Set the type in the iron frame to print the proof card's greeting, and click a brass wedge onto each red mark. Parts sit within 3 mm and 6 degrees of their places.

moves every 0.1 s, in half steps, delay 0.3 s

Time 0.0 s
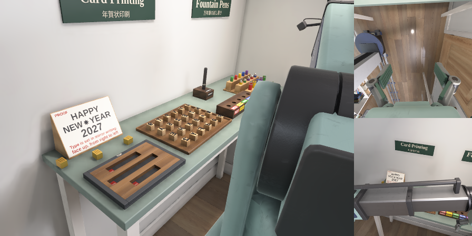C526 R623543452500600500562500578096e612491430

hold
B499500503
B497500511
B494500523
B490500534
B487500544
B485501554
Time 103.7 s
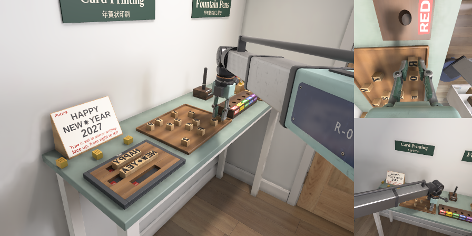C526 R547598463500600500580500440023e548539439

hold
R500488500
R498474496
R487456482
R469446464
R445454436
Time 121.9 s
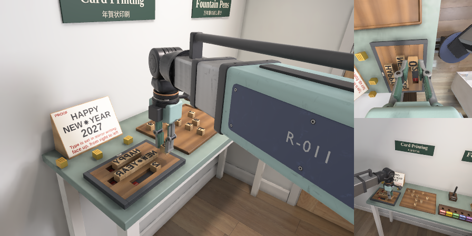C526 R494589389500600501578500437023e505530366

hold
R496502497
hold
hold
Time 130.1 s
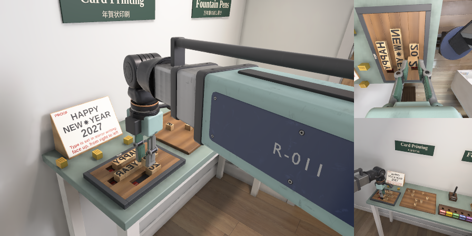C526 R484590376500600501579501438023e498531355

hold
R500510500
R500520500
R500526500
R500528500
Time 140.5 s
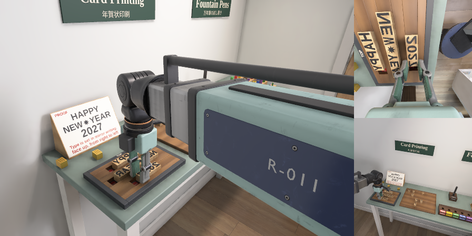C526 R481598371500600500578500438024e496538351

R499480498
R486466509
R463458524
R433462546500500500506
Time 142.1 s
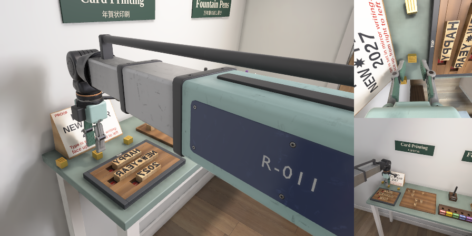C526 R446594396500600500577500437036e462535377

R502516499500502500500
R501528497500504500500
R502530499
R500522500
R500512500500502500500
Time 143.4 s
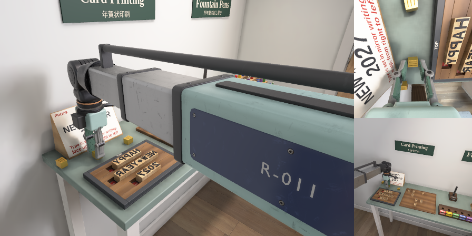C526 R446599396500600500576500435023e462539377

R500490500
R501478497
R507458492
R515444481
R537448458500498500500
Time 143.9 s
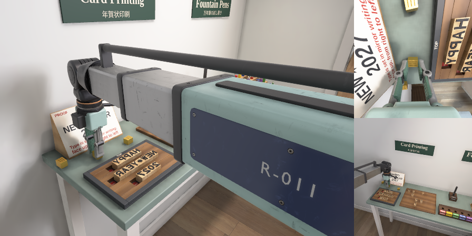C526 R446599396500600500576500435023e462539377

R557462435500496500500
R567482423500494500500
R565498427
R547508446500496500500
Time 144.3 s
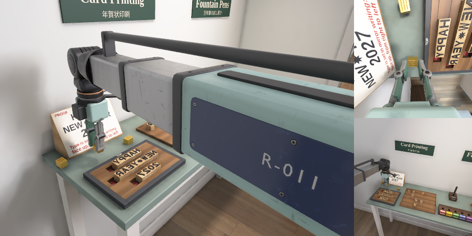C526 R449590392500600500576500435023e464532374

R530514466
R515512481
hold
hold
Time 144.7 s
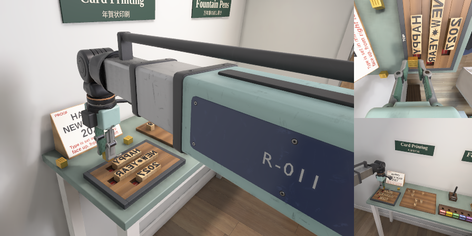C526 R459590381500600500578501438023e474531362

hold
hold
R500508500
R500518500
R500524500
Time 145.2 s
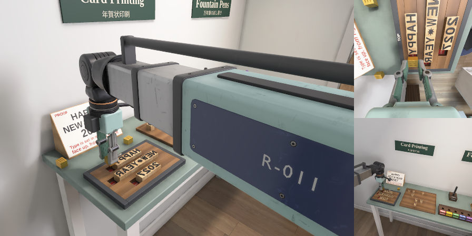C526 R460591379500600500578500438023e476532360

R500526500
R500524500
R500524500
R500518500
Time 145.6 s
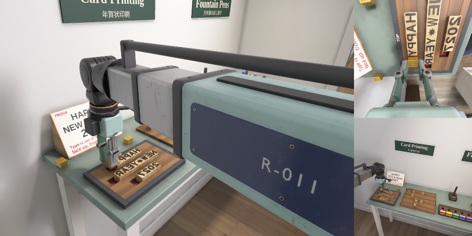C526 R460594379500600500578500438023e476534360

R500514500
R500508500
hold
hold
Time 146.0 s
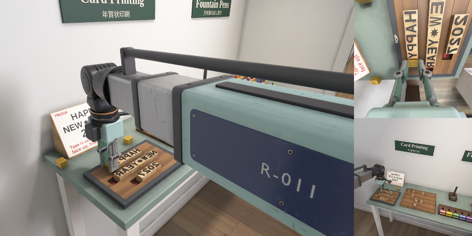C526 R460597379500600500578500438023e476537360

R500510500
R500518500
R500524500
R500530500
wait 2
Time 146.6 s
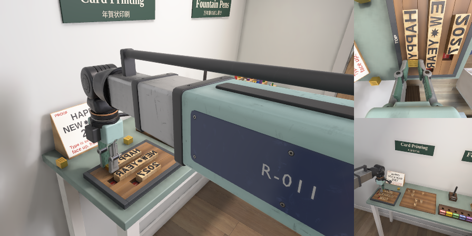C526 R460598379500600501578501438023e476538360

hold
hold
R500514500
R500506500
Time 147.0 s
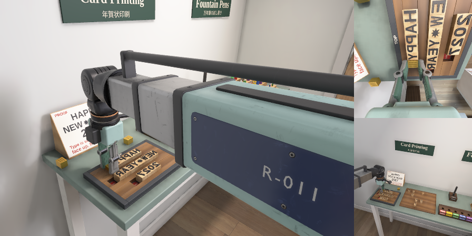C526 R460599379499600501578501438023e476539360

R500500500
R500496500
hold
hold
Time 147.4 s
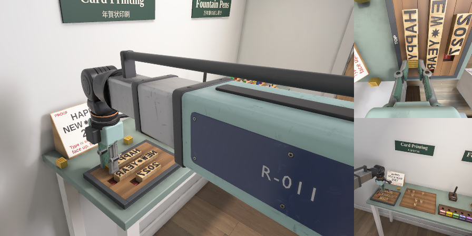C526 R460599379500600501578501438023e476539360

hold
R500496500499498498510
R500496500499498498507
hold
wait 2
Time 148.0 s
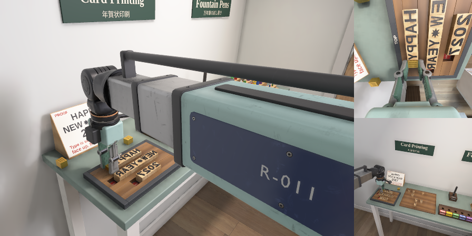C526 R460599379500600501578501438023e476539360

R500500500
R500494500
R500484500
R489472501
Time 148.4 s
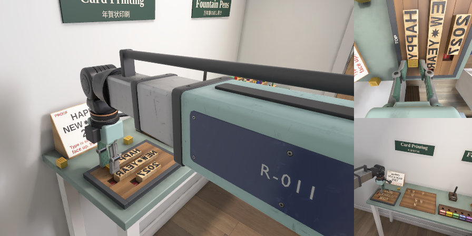C526 R460598379500600500579500438030e476538360

R469460504500498500500
R440462509500496500506
R407474514500494500500
R386486517500492500500
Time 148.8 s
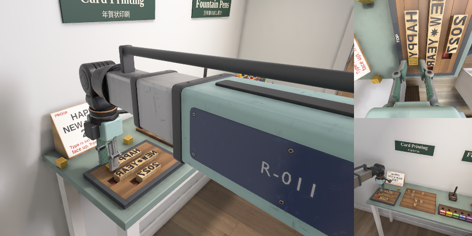C526 R459595379500600500579500438030e475536360

R374496519500492500500
R377502517500492500500
R388508516498492501500
R410514512
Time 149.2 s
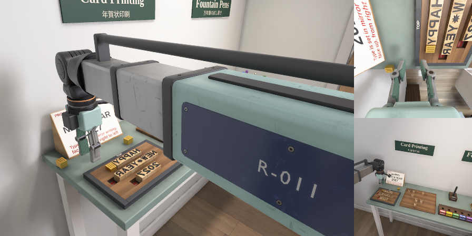C526 R444591382500600500581500441036e464532363

R442520508
R470520503
hold
hold
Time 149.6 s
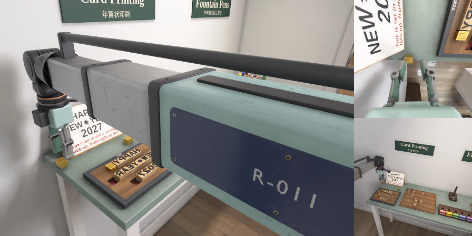C526 R428592384501600500583499444036e446533367

hold
hold
R500516500500502500500
R500528500500506500500
R500530500
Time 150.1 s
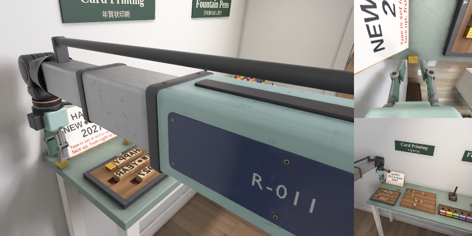C526 R425594384500600500583500444036e443535368

R500522500
hold
hold
R500502500
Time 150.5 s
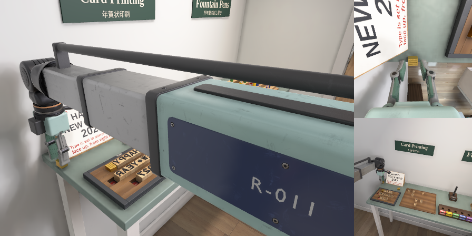C526 R425598384500600500582500442036e443538368

R500502500502500499464
hold
hold
hold
hold
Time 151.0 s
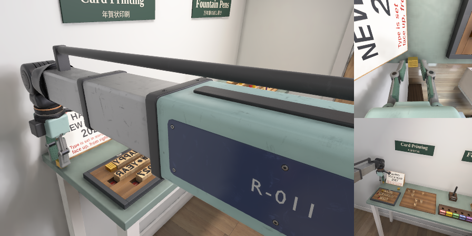C526 R425599384500600500582500442036e443539368

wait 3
R500486500
R504470498
R522450490
R546440480499502503500
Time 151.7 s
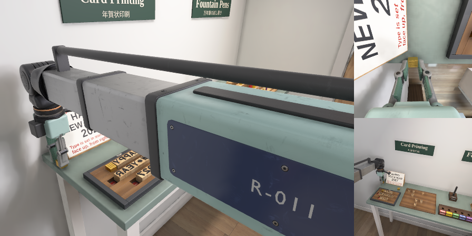C526 R425599384501600500582500442023e443540367

R581450465499504503500
R611468453
R630486446500504500500
R633496445499504498500
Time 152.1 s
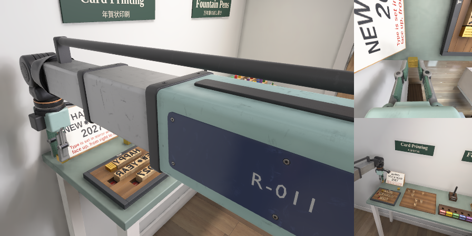C526 R426594384501600500582500442023e445534366

R630500446499506498500
R618506450
R590510461
R559514476
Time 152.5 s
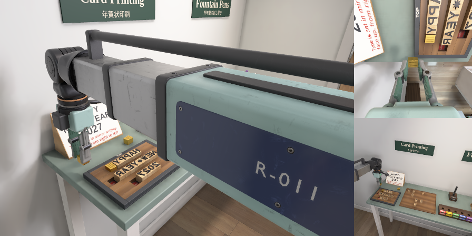C526 R446589375499600500580501440023e464530357

R530512488
R513508494
R505502497500502500500
R502500499
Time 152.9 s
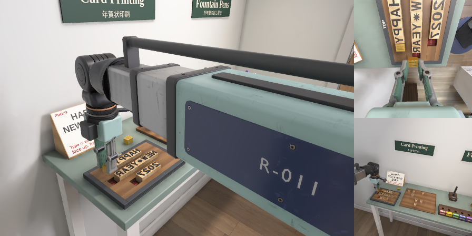C526 R463590368500600500579500439023e480531350

hold
hold
R500510500
R500518500
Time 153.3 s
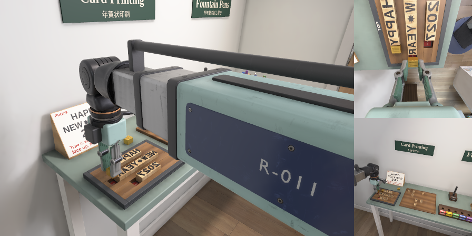C526 R464591367500600500578500438023e481532349

R498526501
R498526501
R500526500
R499524498
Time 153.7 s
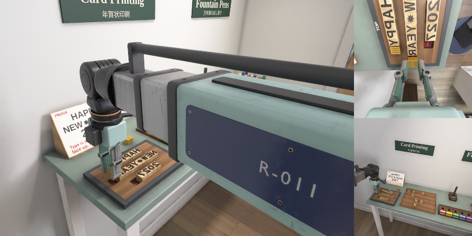C526 R464593367500600500578500438023e481533349

R500518500
R500514500
hold
hold
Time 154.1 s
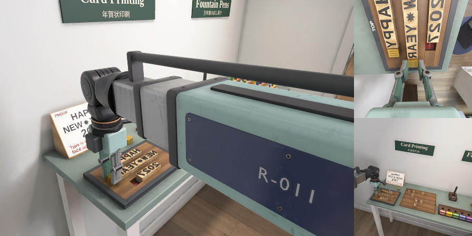C526 R464596367500600500578500438023e481537349

hold
R500510500
R500518500
R500524500
R500530500
hold
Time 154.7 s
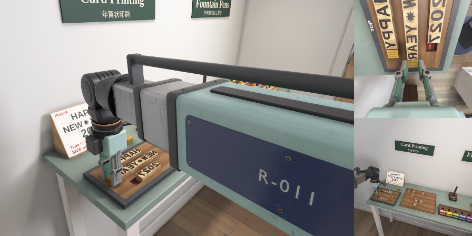C526 R464598367500600500578500438023e481538349

R500528500
R500524500499500498500
hold
hold
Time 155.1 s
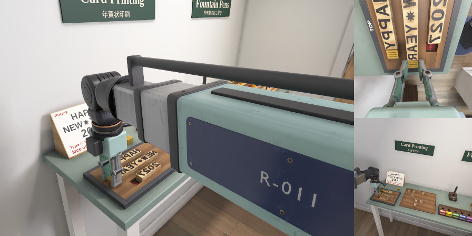C526 R464599367499600501578501438024e481539349

hold
R500514500
R500506500
R500500500
R500496500500500500500
hold
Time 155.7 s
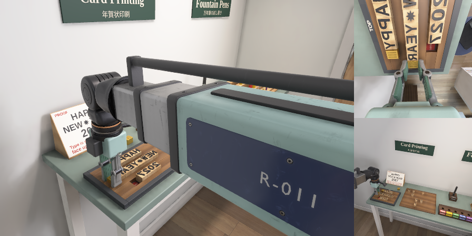C526 R464599367500600500579500438023e481539349

hold
hold
R500496500500500500510
R500496500500500500507
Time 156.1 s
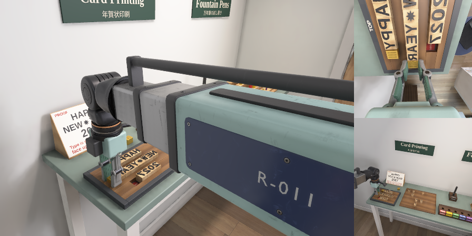C526 R464599367500600500579500438023e481539349

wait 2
R500494500
R500480500
R500468513500486500500
R500458538500464500500
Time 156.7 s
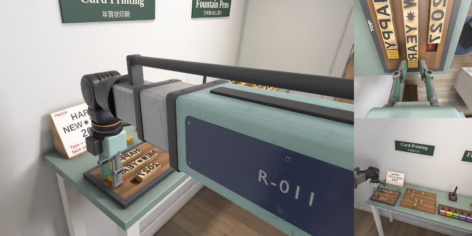C526 R464598367500600500579500438030e481538349

R499462567500438500506
R500476587500420500500
R499490598500408500500
R499496605500402500500
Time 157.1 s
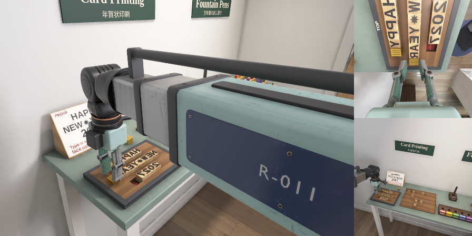C526 R464594369500600500583500444030e481535350

R498498607500400500500
R498500607502400499500
R498500607502400499500
R500502606502398499500
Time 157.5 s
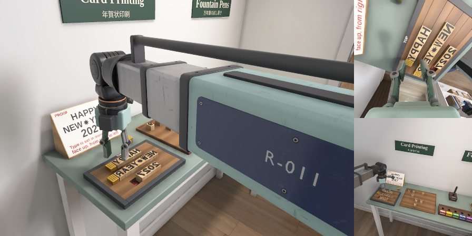C526 R464591384499600500599501489036e480532365

R499502605500400500500
R499506605500400500500
R499512589500416500500
R499520563502440499500
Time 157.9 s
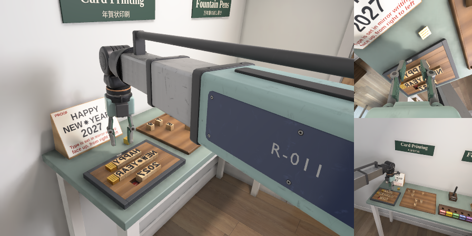C526 R464591402500600500590500544036e478532381

R499522536502466499500
hold
R501506506500494500500
R501502502
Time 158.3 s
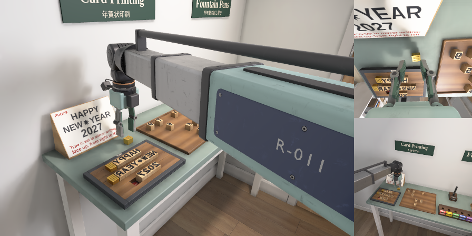C526 R464592417500600499559501581036e477534396

hold
hold
R499514498
R501528497500502500500
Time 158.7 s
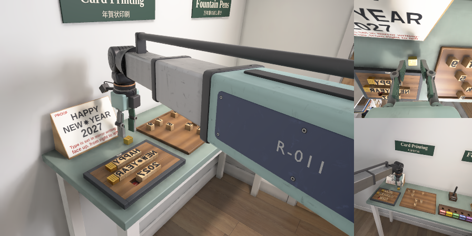C526 R464594419500600500553500585036e477535398

R501530497
R502522499
R500512500
hold
hold
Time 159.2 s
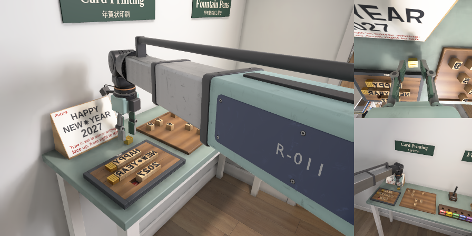C526 R464597419500600500553500585036e477538398

R500500500500500500464
hold
hold
hold
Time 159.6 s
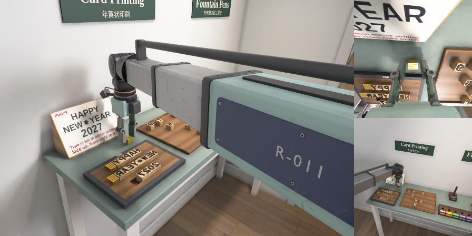C526 R464599419500600500554500584036e477539398

hold
hold
R500490500
R501476497500498500500
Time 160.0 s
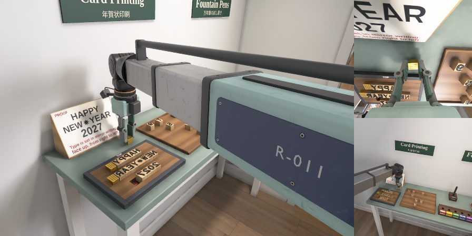C526 R464599419500600500554500584023e477539398

R504454485500488500500
R509440467500474500500
R517446439501450502500
R525464413500428500500
R530484397500414500500
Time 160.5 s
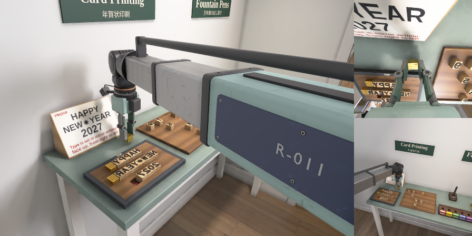C526 R464596418500600500552500585023e477537397

R531494390500410500500
R533498389500408500500
R532500387500406500500
R532500387500406500500
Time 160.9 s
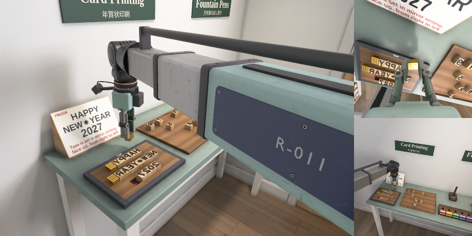C526 R468589406500600500520500598023e481531385

R533500389500406500500
R533502393500410500500
R527506400500416500500
R521512423499436498500
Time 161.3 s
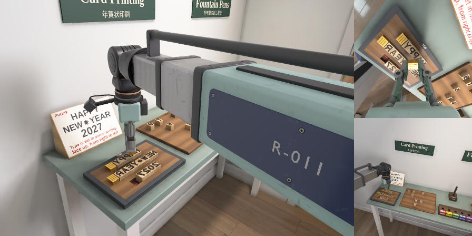C526 R473589387500600500468500595023e487530367

R515514448499456498500
R509512473
R503506488498490501500
hold
